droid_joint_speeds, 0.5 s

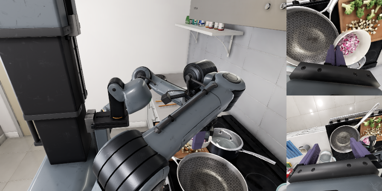R joints 158 4 -141 72 81 107 -64, 391 -25 438, 0 0 -100, 0 100 0, 94. L joints 139 11 -133 86 -74 42 131, 541 166 203, 6 17 -98, 34 92 18, 6. Torso joints 428. Base. Camera 190 -429 803, 10 88 -46, 99 -12 -1

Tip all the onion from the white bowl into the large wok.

[0.00, 0.00, 0.00, 0.00, 0.00, 0.00, 0.00, 0.00, -0.05, -0.01, 0.06, -0.08, -0.01, 0.07, 0.06, 1.00, 0.000, 0.000, -0.001, 0.000]
